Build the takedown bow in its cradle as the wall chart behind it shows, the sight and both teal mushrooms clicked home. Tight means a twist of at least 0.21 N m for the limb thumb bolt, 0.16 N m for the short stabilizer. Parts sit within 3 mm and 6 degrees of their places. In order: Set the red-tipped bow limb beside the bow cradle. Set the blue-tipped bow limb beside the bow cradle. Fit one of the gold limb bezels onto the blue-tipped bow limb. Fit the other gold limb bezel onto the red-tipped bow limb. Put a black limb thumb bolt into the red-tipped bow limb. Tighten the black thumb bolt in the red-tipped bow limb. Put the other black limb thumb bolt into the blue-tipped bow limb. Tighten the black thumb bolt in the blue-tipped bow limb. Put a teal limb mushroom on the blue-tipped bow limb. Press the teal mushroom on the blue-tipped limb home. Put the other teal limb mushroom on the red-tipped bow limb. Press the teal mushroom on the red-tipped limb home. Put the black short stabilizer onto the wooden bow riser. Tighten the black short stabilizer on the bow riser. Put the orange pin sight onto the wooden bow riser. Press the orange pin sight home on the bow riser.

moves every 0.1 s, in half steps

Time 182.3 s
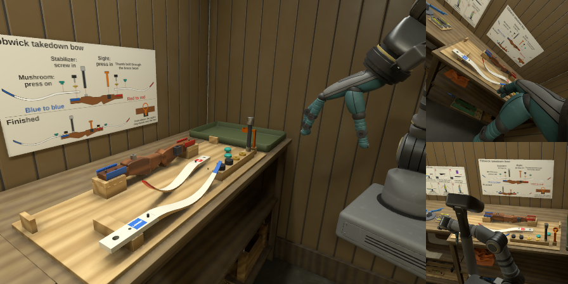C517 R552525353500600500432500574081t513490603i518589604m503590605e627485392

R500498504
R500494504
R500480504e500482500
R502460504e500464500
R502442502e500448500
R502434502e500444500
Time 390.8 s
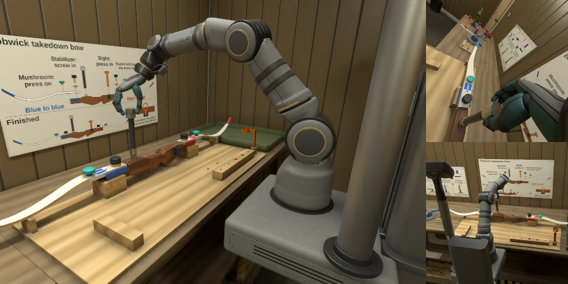C517 R435532438500600501413501451029t513518605i520559605m505559605e518484406

R504500502498434500500t500499500i500495500m500494500
Ri500495500m500499500
Rt499503500i500499500m500499500
Rt500514497i499496499m500495498
R504500502498500500500t501523494i498492497m500490496
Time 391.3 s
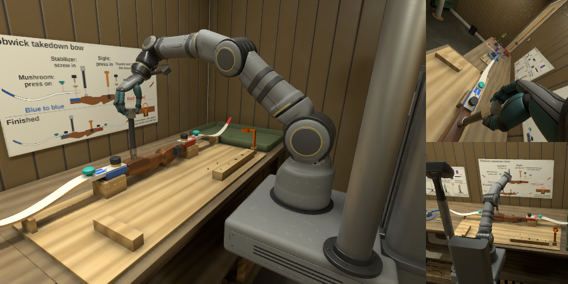C517 R435532438500600501430500428025t513519605i520556606m505557606e513491412

R502500502i499491497
Ri499490497m499489496
R500500502500514500500
R500500502500536500500
R500500502500570500500
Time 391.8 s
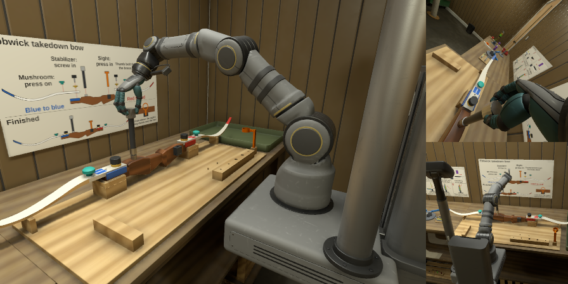C517 R435532439500600500426500433023t513520604i520555605m505556606e514490411

R500500500500602500500
R500500500500624500500
R502500500500636500500
R500500502500640500500e539458410
R500500502500642500500t503523493i498490497m500488495
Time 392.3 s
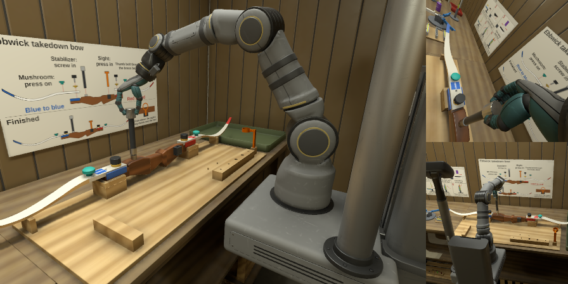C517 R435532438501600500400501507023t513520604i520555605m505556606e525477396

R500502502500642500500t503525491i498488496m500487494
R500500502502644500500t504527490i498487496m500485494
R500500502502644500500
R498498502504644500500
R498498502504644500500
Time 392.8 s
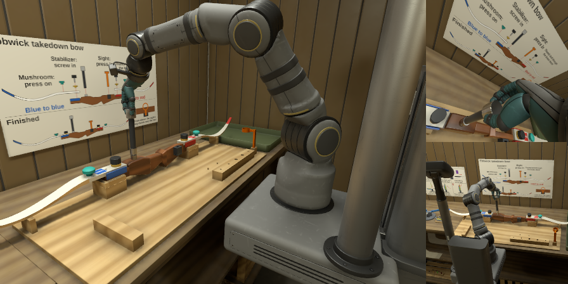C517 R435532439500600498451502587022t514521604i521555605m506556605e518481378

R498498502504644498500
R500498500502634498500t501514496i498493498m499492497
R500500500502614498500t500501500i500501500m500500499
Rt500499500m500501500
R502500498500510500500t501499500i500502500m500501500
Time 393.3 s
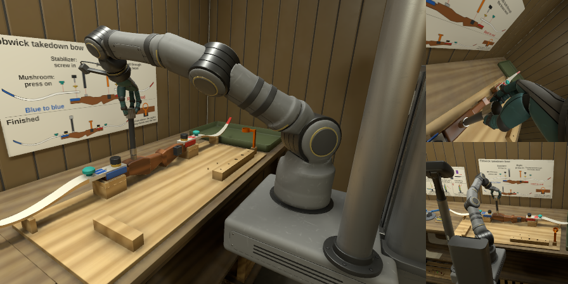C517 R434532439500600501534500594025t513519605i521556606m506558606e499501383

R502500498498452500500t501498500i500502500m500501500e532460454
R504500498498404500500t501498500i500503500m500502500
R504500500500376500500t500497500i500504500m500504499
R504500502500362500500t499498500
R504502500500358500500t499499500i499502500m500501500
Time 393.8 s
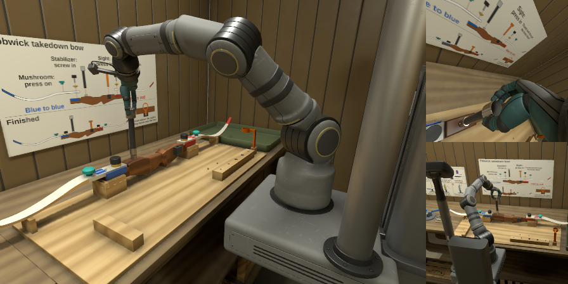C517 R435532439500600499478501598032t513517605i521561606m506562605e511487375

R502504500500356500500t499500500
R502502500502358502500m500499500
R500496502502358502500
R500494502502358504500
R500492504500358504500
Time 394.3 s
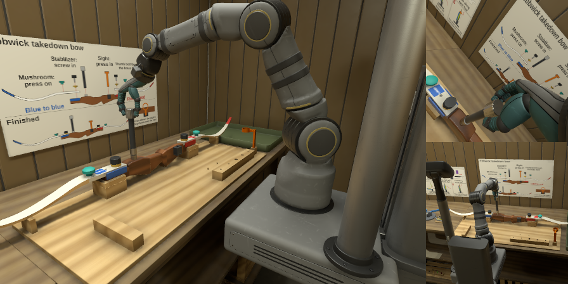C517 R435533438502600500406502535033t513516605i520561606m506562605e526476391

R498494504498356504500
R498496504498356504500
R500498504498366502500t500506500i500494500m500495500
R502500504498384502500
R504500504496416502500t500501500i500494500m500495500
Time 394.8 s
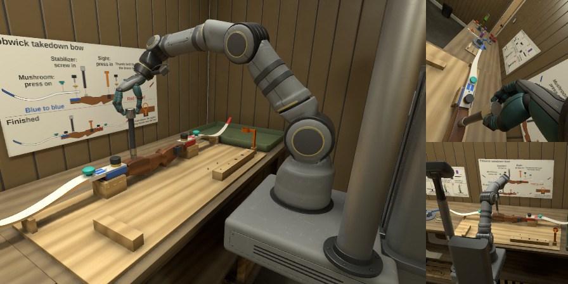C517 R435532438500600501417501445026t513519605i520557606m506558605e517485408

R504502504496452500500i500494500
Rt499502500i500499500m500499500
R502502502t500514497i499495498m500496498
Rt501524493i498490496m499491496
Rt502529490i498486495m499487495
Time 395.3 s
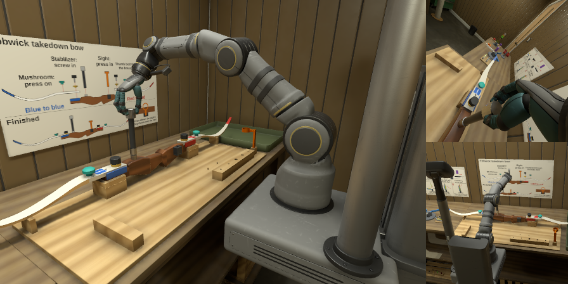C517 R435532439500600500430500429023t513521605i520555605m505556605e513491413

Rt501520494i499489497m500491497
Ri499490497m500492497
R500500502i498490497
R498500502
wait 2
Rt502521494i498489497m500491497
Rt502523492i498488496m500490496
Rt503526491i498486496m500489496
R500500500500504500500t503527490i498486495m499488495
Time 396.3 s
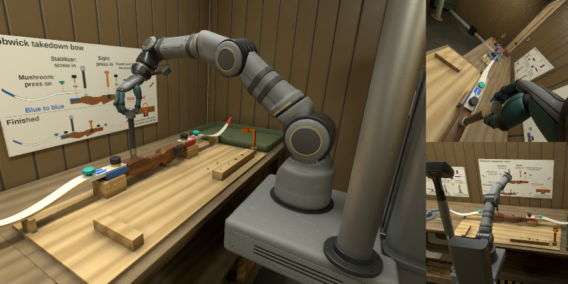C517 R435532439500600500430500429022t513521605i520555605m505556605e513492413

R500500500500524500500t502524492i498487496m499489496e511474475
R500500500500550500500t503527490i498486495m499488495
R500500500500586500500t502520494i499489497m500492497
R500500500500614500500t502522493i499489496m500491497
R500500500500634500500t502525491i498487496m500490496
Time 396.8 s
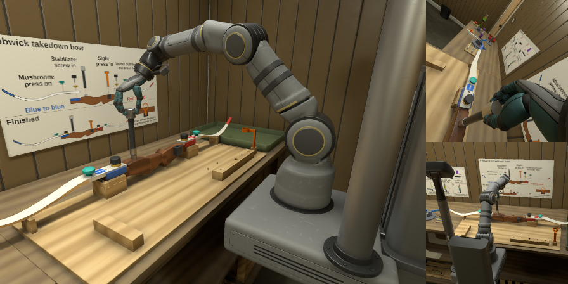C517 R435532439501600500408500460022t513521605i520555605m505556605e519483404

R500502502500640500500t503527489i497486495m500489495
R500502502500642500500t503527490
R500502502502642500500i498486495
R498502502502642500500m500488496e475512405
R498500502502644500500
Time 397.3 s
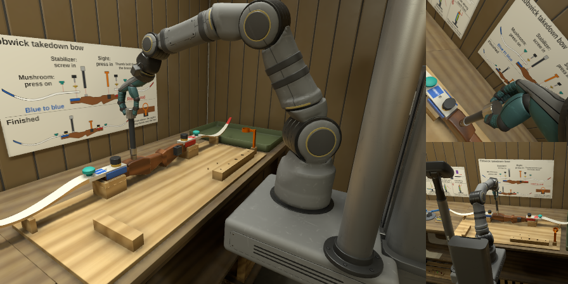C517 R435533439501600499415502553022t513521604i520555605m505556605e525476388

R498500502502644500500
R498498502504646500500
R500498502504646500500
R500498502504642498500t503520494i498489497m500491497
R500500500502624498500t501507499i499496499m500497499
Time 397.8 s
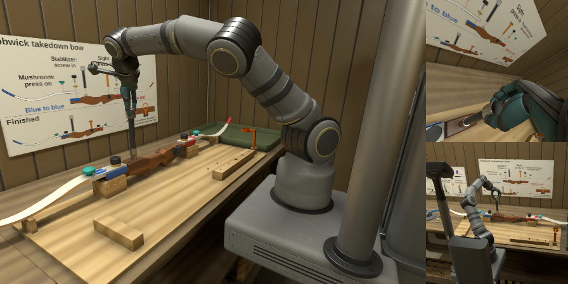C517 R434532439499600499499501600022t512521604i520555605m505557605e507491376

R500500500500596498500t500499500i500501500m500501500
R502502498500540498500i500501500
R502502498500482498500t501499500i500502500m500501500
R502500498500426498500t501498500i500502500m500501500
R504500500500388500500t501496500i500504500m500504500
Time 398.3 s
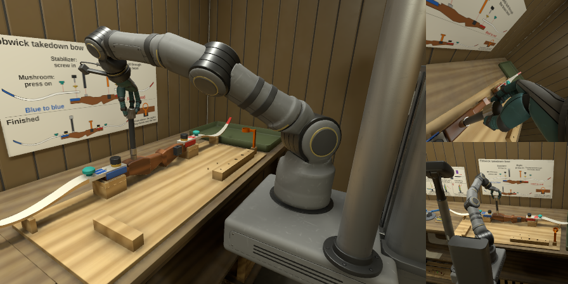C517 R434532439500600500522500597027t512519605i520558606m505560606e502497380

R504500500500368500500m500503499e600396465
R504502500500360500500i500503500
R502504500500358500500t500499500m500499500
R502502502500358500500t500501500m500499501
R502498502500356502500
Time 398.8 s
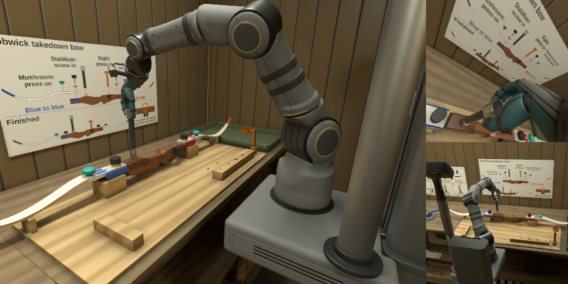C517 R435533438501600499434502575033t513516605i520561606m505562605e521479382

R502494502502356504500
R500492502500356504500
R498494504500358504500
R498494504498356504500
R498498504498360504500t500503500i500496500m500496500
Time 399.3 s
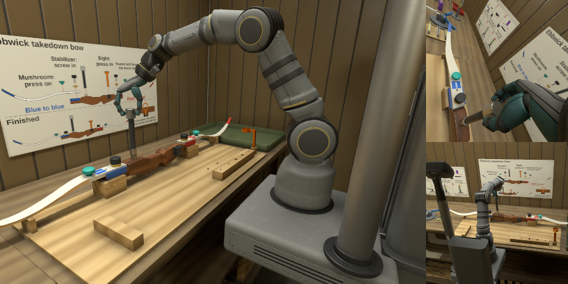C517 R435533438501600501401502487032t513517605i520561606m505561606e523478399

R500498504496374504500t500505500i500494500m500494500
R502500504496398502500t500502500i500494500m500494500
R504500504496434500500t499500500i500494500m500494500
Ri500494500m500499500
Rt499506499i499497499m500497499
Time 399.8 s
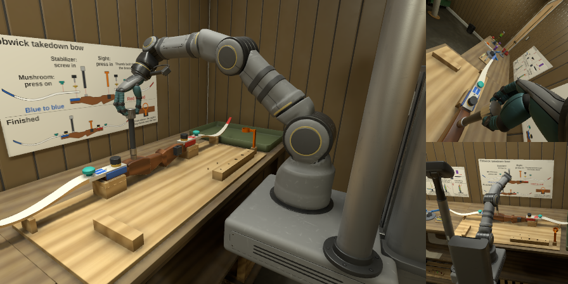C517 R434532438500600500429500429026t514517605i521555606m505555606e514491413

Rt500517496i498493497m500493496
R502500502500500500500t501522494i498491496m500490495
R502500502i498490497
Ri498489497m499489496
hold
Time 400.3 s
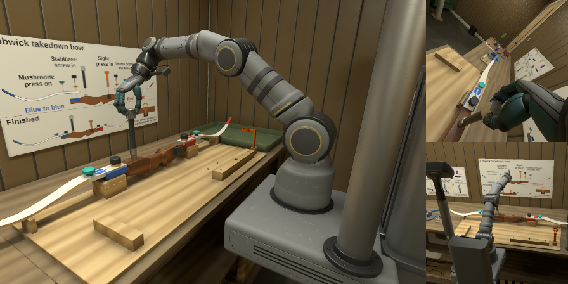C517 R435533438500600500430500428023t514519604i520555605m505555605e513491413

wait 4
R502498504
hold
hold
Rt501522493i498488496m500489495
Rt501524492i498486495m500487495
Rt502527491i498485495m500486494
R502498502500514500500
R502498502500536500500e520464467
R502498502500570500500
R500500502500602500500
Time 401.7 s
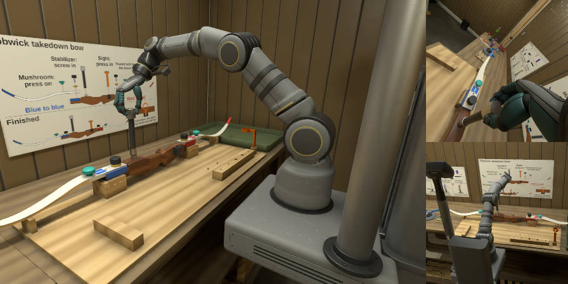C517 R435533439500600500420500440022t514520604i521554605m505555605e516487409

R502500502500626500500
R502500502500638500500
R502500502500640500500
R502500502500642500500
R500502502500642500500e489500409
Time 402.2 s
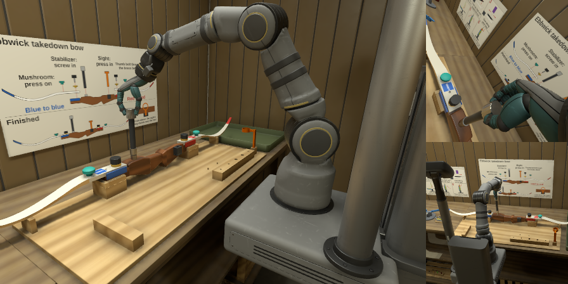C517 R435533439501600499404501527022t513520604i521554605m505555605e526476393

R500500502502642500500
R498500502502642500500
R498498502504644498500
R498498500504644498500
R498498500504644498500
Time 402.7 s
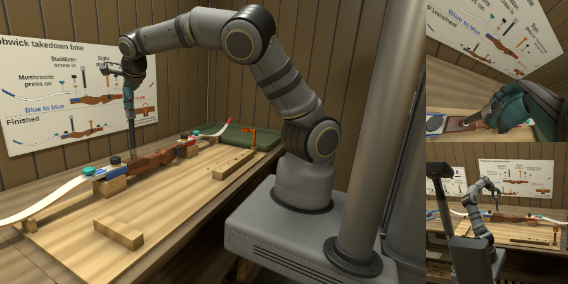C517 R435533439500600498470501595022t513520605i521554605m505555605e514485377

R500498498502632500500t501514497i499493498m500493498
R500498500502614500500t501500500i500501500m500499500
R500500498t501499500m500501500
R502502498500512498500t502499500i500502500m500501499
R502502498498452498500t501498500i500502500m500501499
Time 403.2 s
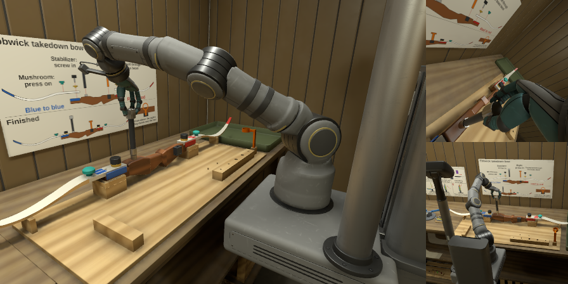C517 R434533439499600501536500593026t513518605i521556606m505558606e499501384

R504500498498404498500t501497500i500503500m500501499
R504500498500374500500t500497500i499506500m500504500e593396451
R504502500500362500500t500499500i499505500m500504500
R502502500500358500500m500503500
R502502502500358500500t500501500
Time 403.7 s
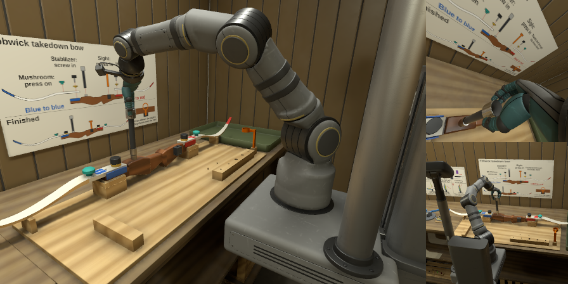C517 R435533439501600499459501591034t513516605i520562606m505562606e516483377

R500500502500356502500
R502496502502356502500m500499500
R502494502502358504500
R500492504500358504500
R498494504498356504500
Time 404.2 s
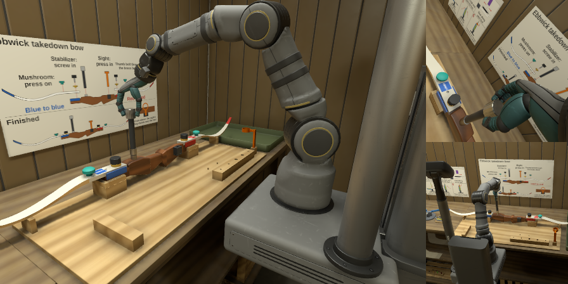C517 R435533438502600501401502516033t513516605i520562606m505561606e526476394

R498496504498356504500
R500498504496366504500t499506500i500494500m500494500
R502498504496386502500
R504500504496416500500t499501500i500494500m500494500
R504500502498452500500i500494500m500499500
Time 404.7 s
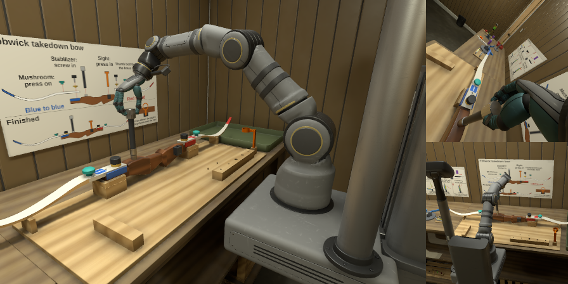C517 R435532439500600501424500435026t514518605i520557606m505557606e515488411

R502502502t499503499i500498499m500498499
Rt500514497i499494498m500494498
Rt502523494i498491497m500490496
R502500502t502526492i498488496m500488495
R502500502500504500500i498487496
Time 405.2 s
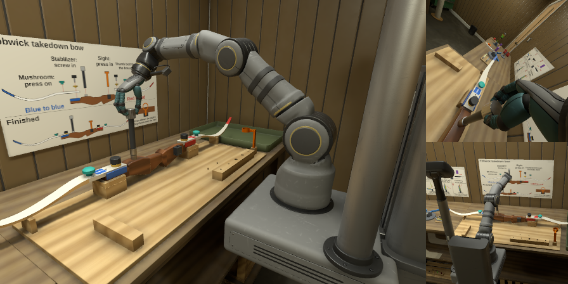C517 R435533439500600500430500429023t513520605i520556605m505556605e514491413

R502500502500524500500t503525491m499487495e511476477
R500500502500550500500t503526491
R500498500500586500500i498486496
R500500500500614500500m500487494
R500500500500634500500t503527490i498486495
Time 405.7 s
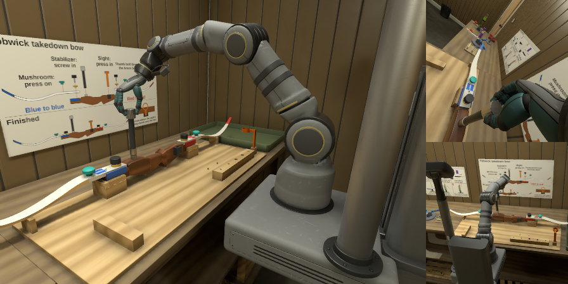C517 R435533439500600500408500460022t513521605i520555605m504555605e519482405

R502500500500640500500
R500500502500642500500
R500502500500642500500
R498502502500642500500e475510407
R498500502502644502500
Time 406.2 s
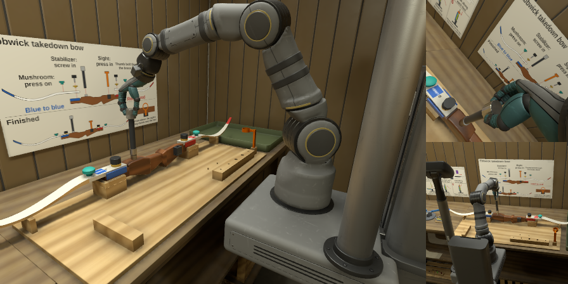C517 R435533439501600498416502554022t513521604i520556605m504556605e525476388

R498498502504644500500
R498498500504644500500
R498498500504644498500
R498498502502642498500t502521494i499489497m500490497
R498500500502624498500t501507498i500496499m500496499
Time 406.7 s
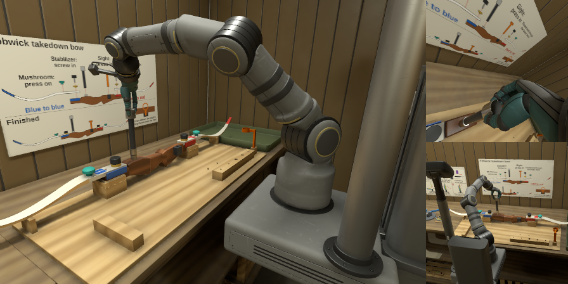C517 R435533439499600499499501600022t513521605i520556605m504556605e507491377

R500500500502596498500t500499500i500501500m500500499
R502500498500540498500t500499500i499501500m500501500
R502500498500482498500t501499500i499502500m500501500
R502500498500426498500t501498500i500503500m500502500
R504500498500388500500t501496500i500504500m500504500
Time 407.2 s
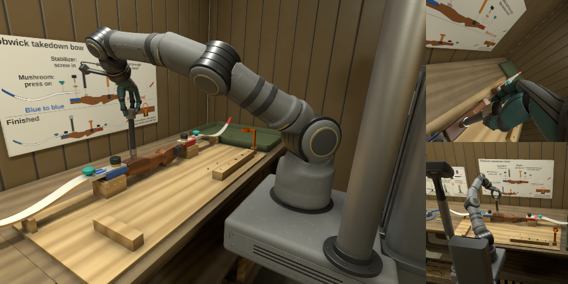C517 R434533439499600500522500597028t513518605i520558605m504559606e502497380

R504502500500368500500m500504499
R504504500500360500500t500498500m500502500
R502504500500358500500t499500500i500501500
R502502500500356500500t499501500m501500500
R502498502502356502500
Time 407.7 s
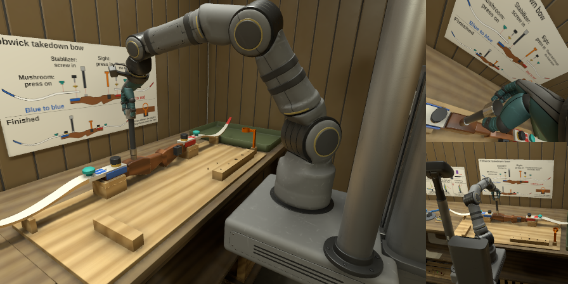C517 R435534438501600498434502575034t513515605i520561605m505562605e521478383

R502494504502358504500t500501500
R500494504502358504500e506504582
R500494504500358504500t500501500
R498496504498356502500
R498496504496358502500t500504500i500497500m500497500
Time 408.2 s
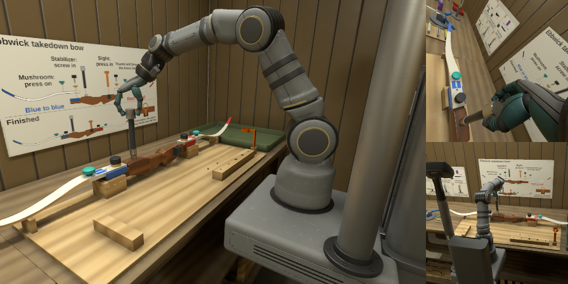C517 R435533438501600501400501497033t513517605i520561605m505562605e523478399

R500498504496376502500t500506500i500495500m500495500
R502500504496398502500i500495500
R504502504496436502500t499500500i500494500m500495500
R504502502498466500500i500494500m500501500
Rt499508498i500497499m500498499
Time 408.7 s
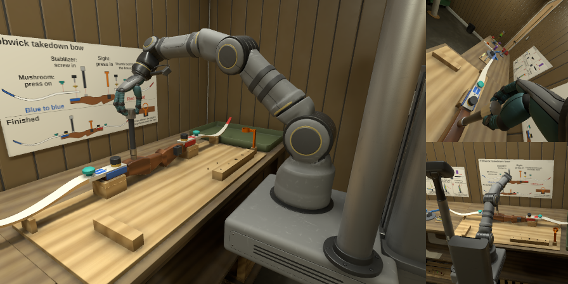C517 R435533439499600500429500429026t514518605i520556606m505557605e514491412

Rt501520495i499494498m500494498
R502502504t502527491i498490496m499489496
Rt501521494i498491497m500491497
Rt501519494i498490497
R500500502498512500500
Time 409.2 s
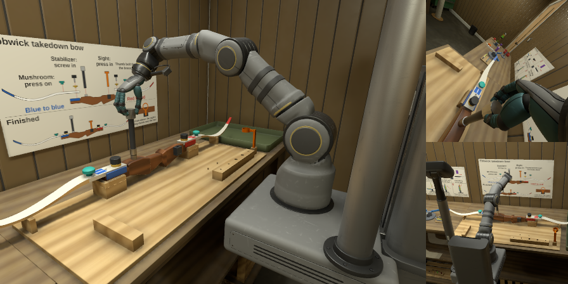C517 R435533439500600500430500428023t514521605i520556605m505557605e513491413

R500500502500536500500
R498500500500570500500t501520494
R500500500500602500500t501519494
R500500500500626500500
R500500502500638500500t502521494
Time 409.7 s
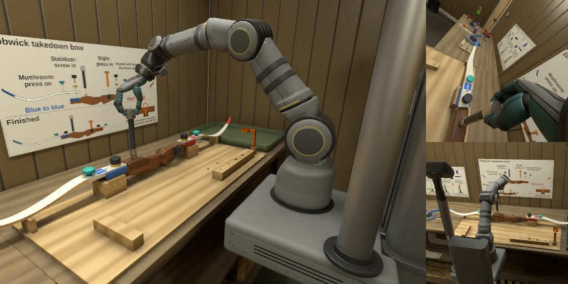C517 R435533439500600500405500469023t513521604i520556605m506557605e521481403

R500502502500642500500t502523492i498489496m499489496e539460410
R500502502500642500500t503526491i498487496m499488495
R500502502500642500500t503527490m499487495
R500502504502642500500
R498500504502644500500t503526490
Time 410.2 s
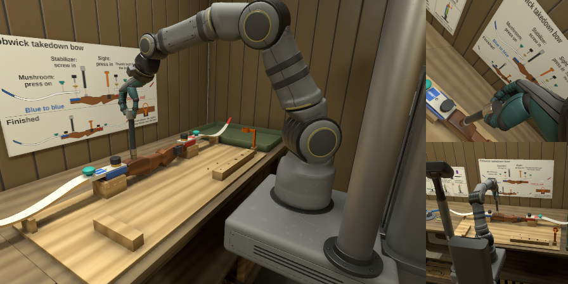C517 R435533439501600498421502562022t513522604i520556605m505557605e524476386

R498500504504644500500e412570419
R500498504504644500500
R500498502504644498500
R500500502502634498500t501514496i499493498m500494498
R500500502502614498500t500501500i500501500m500499500
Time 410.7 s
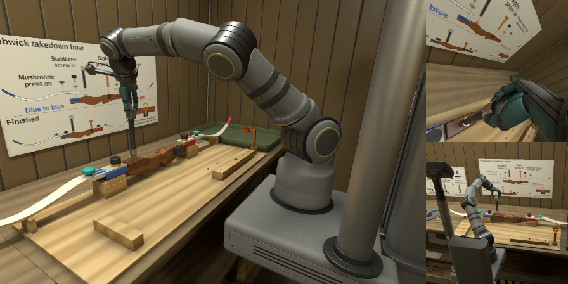C517 R434533439499600499508501600023t514521605i520556605m505557605e505493378

Rt500499500m500501500
R502502500500512498500t501499500i500502500m500501500
R502502498498452498500t501499500i500502500m500502500
R504500498498404498500t501498500i500503500m500503500
R504500498500376500500t501497500i500503500m500503500
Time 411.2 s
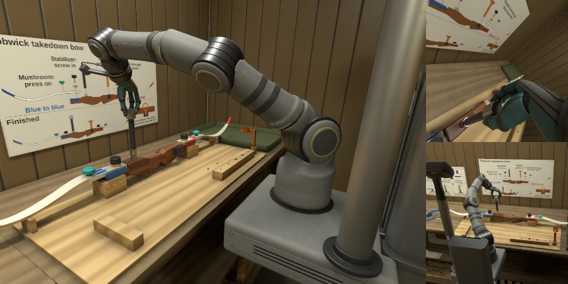C517 R434533439500600500515500599028t514518605i520559605m505560605e504495379

R504502500500362500500t500497500
R504504500500358500500t499499500i500502500m500500499
R502504502500358500500m500499500
R502500502500358502500m501500500
R502496502502358502500
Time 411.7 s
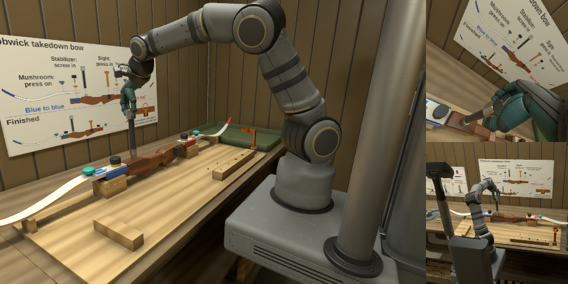C517 R435534439501600499427502568033t513516605i520562605m505561605e523477385

R502494502502358504500
R500494504500358504500
R498496504498356504500m499500500e464536584
R498498504498356502500
R498498504496366502500t500506500i500495500m500495500
